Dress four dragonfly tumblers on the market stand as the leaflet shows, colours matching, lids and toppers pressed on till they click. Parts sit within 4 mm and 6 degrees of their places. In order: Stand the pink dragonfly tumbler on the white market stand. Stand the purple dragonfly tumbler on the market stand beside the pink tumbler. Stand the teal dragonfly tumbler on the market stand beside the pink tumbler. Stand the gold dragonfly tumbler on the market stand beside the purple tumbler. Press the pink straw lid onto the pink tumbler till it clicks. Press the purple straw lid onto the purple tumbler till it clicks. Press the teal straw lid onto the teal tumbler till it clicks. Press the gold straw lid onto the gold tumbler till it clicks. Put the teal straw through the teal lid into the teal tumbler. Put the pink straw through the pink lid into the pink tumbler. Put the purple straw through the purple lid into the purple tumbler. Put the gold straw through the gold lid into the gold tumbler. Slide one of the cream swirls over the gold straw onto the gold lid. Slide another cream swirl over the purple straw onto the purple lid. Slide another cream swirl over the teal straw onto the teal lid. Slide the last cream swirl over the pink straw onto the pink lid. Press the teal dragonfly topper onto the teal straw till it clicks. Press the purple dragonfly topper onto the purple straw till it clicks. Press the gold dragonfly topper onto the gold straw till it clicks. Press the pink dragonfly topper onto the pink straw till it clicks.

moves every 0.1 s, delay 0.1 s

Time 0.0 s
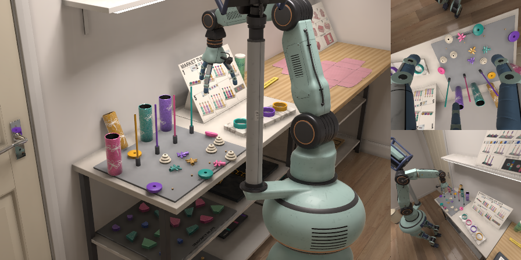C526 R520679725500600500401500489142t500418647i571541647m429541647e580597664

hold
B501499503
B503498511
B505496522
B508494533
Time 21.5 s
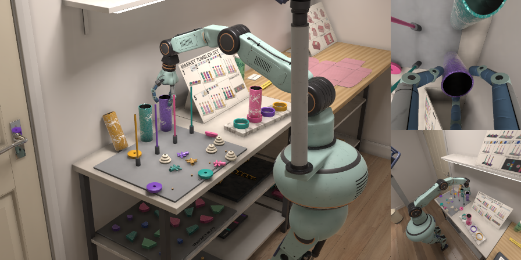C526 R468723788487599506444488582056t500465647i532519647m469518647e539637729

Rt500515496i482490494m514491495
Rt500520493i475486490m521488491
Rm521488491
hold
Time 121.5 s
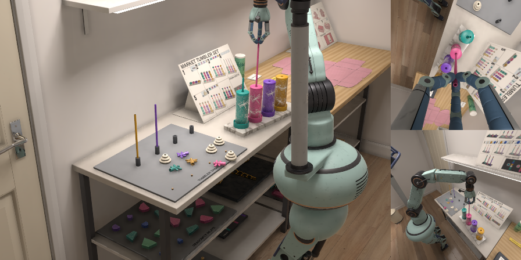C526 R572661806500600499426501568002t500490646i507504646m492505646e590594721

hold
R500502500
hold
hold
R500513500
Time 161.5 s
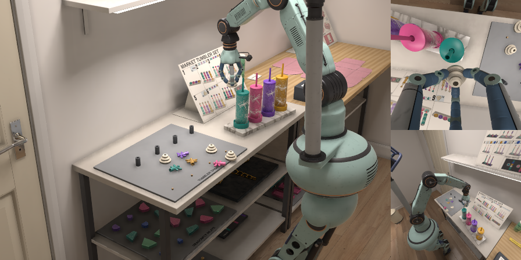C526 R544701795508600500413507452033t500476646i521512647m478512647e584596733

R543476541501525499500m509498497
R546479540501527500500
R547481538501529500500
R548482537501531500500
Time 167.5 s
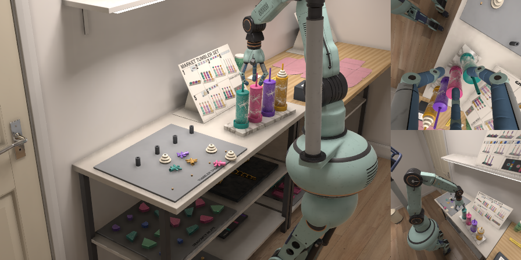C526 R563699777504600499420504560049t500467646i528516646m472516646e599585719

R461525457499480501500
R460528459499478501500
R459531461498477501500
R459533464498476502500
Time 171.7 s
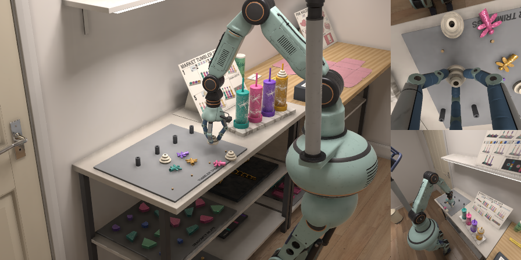C526 R520745735500600500403500477033t500476646i521512646m479512646e559606719

R531454530499523497500t500504499i496497499m505497498
R535456532499524497500i495497499m506497498
R536457534499525497500t500504498i495496498
R536459536500525498500
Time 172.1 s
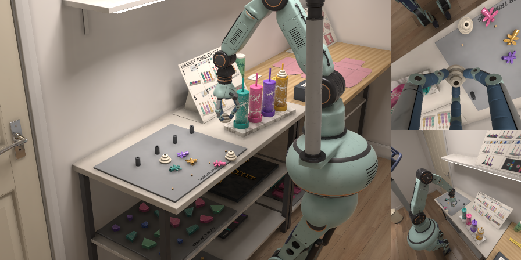C526 R535722749503600497401503513032t500476646i521512646m480512646e577594720

R536461538500524498500
R537463539500523498500i495497498
R537465541500523498500
R536467543501520498500
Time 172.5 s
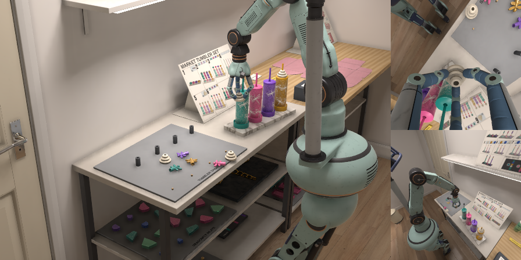C526 R550705765503600496412505547032t500476646i521512646m480512646e591587719

R535470547501517498500
R534473549501513499500
R533476551501510499500
R533478553501507499500
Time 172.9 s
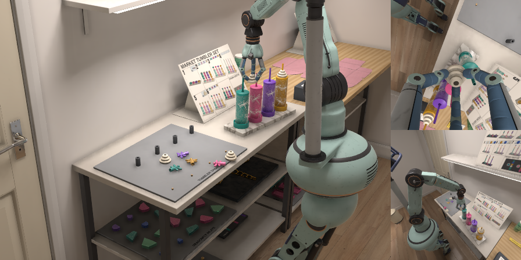C526 R566693785503600495425505566032t500476646i521512646m480512646e599586721

R533480554502505500500
R532483555502503501500
R532486556502501501500
R531493555503500501500
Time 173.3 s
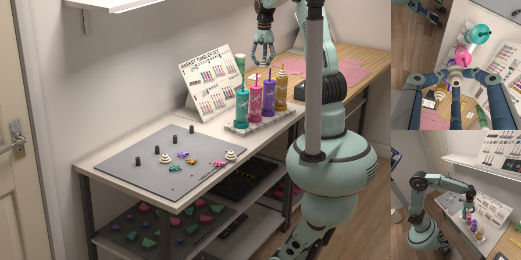C526 R580684809502600497430503571032t500476646i521512646m480512646e602589731

R528500549503500501500
R520508534
R510514518502499500500
R503511507t500503499i496498498m504497498
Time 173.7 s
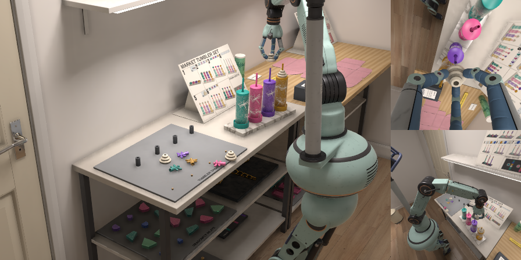C526 R590685827500600499430501571032t500476646i521512646m480512646e605596744

R500505501501500500500i497499499m503498499
R500502500
Ri497498499
hold
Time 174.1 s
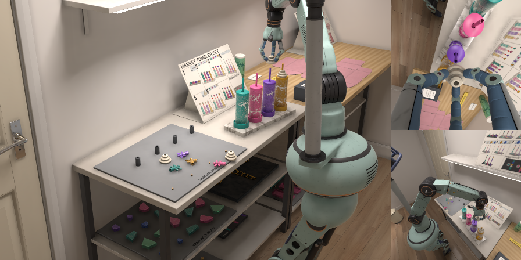C526 R591688828500600500430500571032t500476646i521512646m480512646e605597746

hold
R498503491501500501500
R496506483502500501500
R497507484502500501500
R498508490
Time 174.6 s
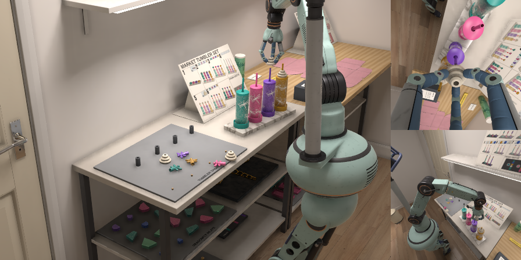C526 R590689824499600502430498571032t500476646i521512646m480512646e605595743

R499511497
R499514500
R500519500
R500523500
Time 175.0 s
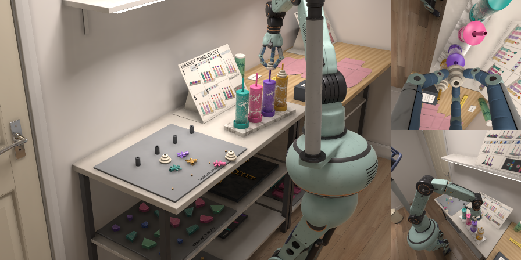C526 R589694822499600502430497571032t500476646i521512646m480512646e604595742

R500525500
R500526500
R500522500
R500516500
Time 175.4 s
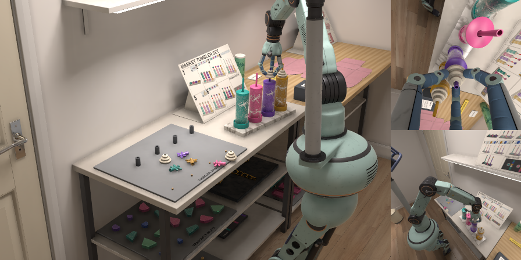C526 R589704822499600502430498571032t500476646i521512646m480512646e603598746

R500508500
R500503499
hold
Ri496497499m505497498
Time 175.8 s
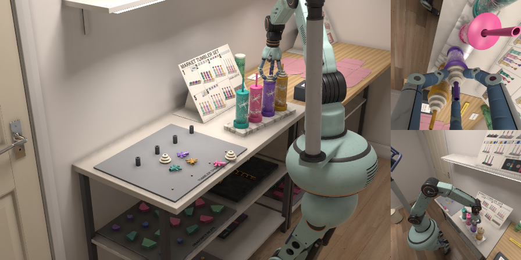C526 R589708822499600502430497571032t500476646i521512646m480512646e603599748

Rt500504499i495497498
Rt500502499i498499499m503499499
Rt500499500i500501500m500501500
Rt500497500i502501500m498501500
Rt500495500i504502500m496502500
Rt500494500i506503500m493504500
Rt500495500
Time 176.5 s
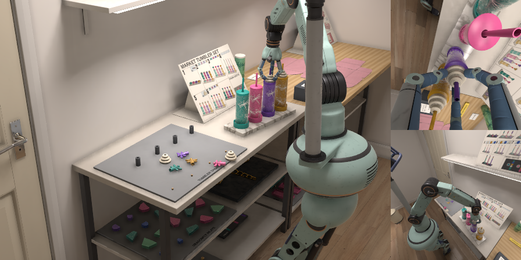C526 R589709822499600502430497571037t500473646i523513646m478513646e603599748

Rt500497501i502501501
hold
hold
hold
R500497500
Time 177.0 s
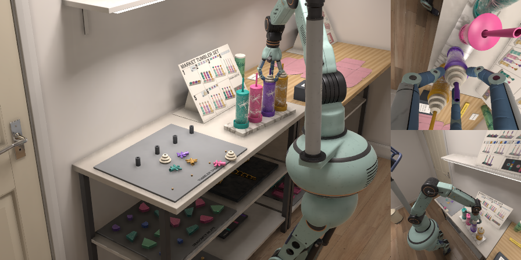C526 R589709822499600502430497571048t500468647i527516647m472516646e603599748

R500486500i501500500
R500473500
R499463499
R495459496i501501500
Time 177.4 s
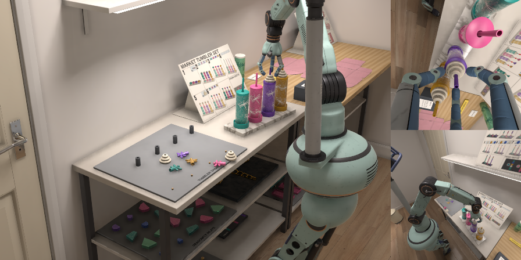C526 R589701822499600502430497571048t500468647i528515647m472516646e604597746

R480466484498497499500
R464477470496494498500
R454490461495492498500
R451499457495491498500
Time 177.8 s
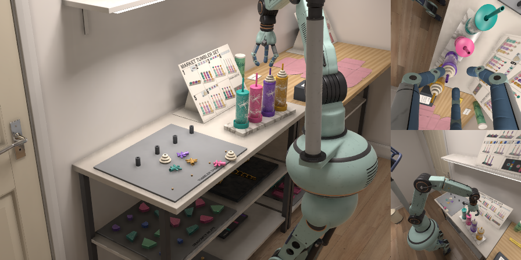C526 R578688813500600499426501567049t500468647i528516647m472516646e602592737

R450505456495490498500
R451509456496489499500
R452512457496487499500
R452515457496486499500
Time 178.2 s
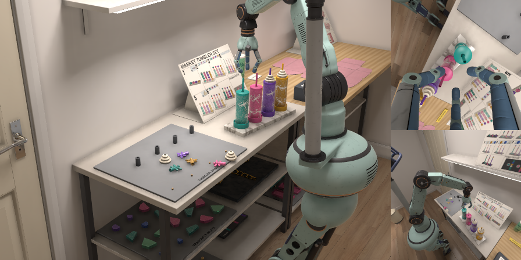C526 R557691794504600494416507554049t500468647i529516647m472516646e595590730

R452517458497486500500
R452519457497485501500
R452520458497484501500
R453521458498484501500
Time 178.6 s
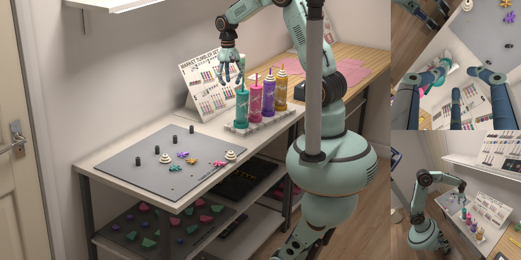C526 R536698775507599491406510534049t500468647i529516647m472516646e586592726

R454522459499484501500
R455522459499484501500
R454523458499483502500
R454524458500484503500
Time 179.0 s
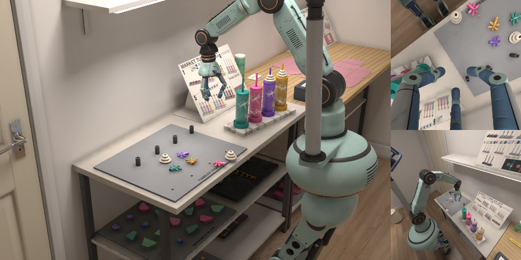C526 R516707757509599491401510510049t500468647i529516647m472516646e574597723

R455525458500484503500
R456525458500485503500
R456526458501485503500
R456528459502485504500
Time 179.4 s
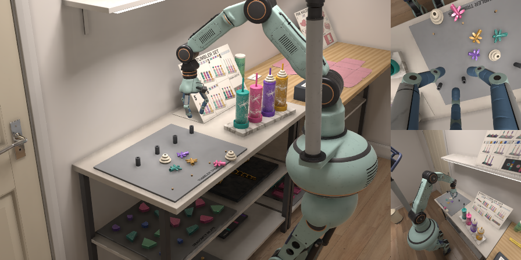C526 R497718738508600494401507486049t500468647i529516647m472516646e561604718

R458530460502486504500
R459532460501487504500
R462535462502487505500
R467537468502489505500
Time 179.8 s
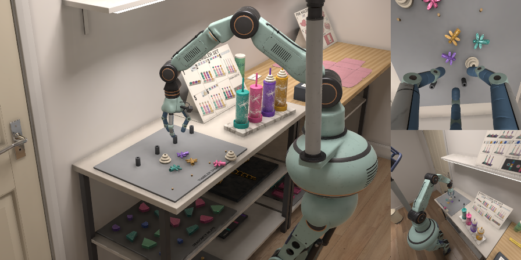C526 R479732720504600498406503466049t500468647i529516647m472516646e547616710

R479532479501493503500
R490526491
R497514499500499502500
hold
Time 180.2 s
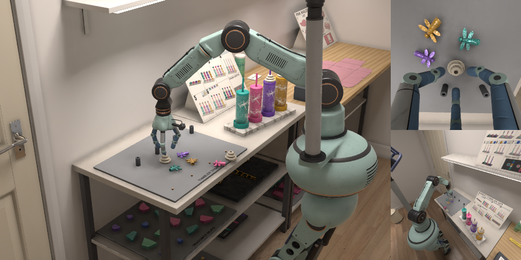C526 R471744713501600500409501458049t500468647i529516647m472516646e539627705

R500500500
hold
R500502500
R500511501
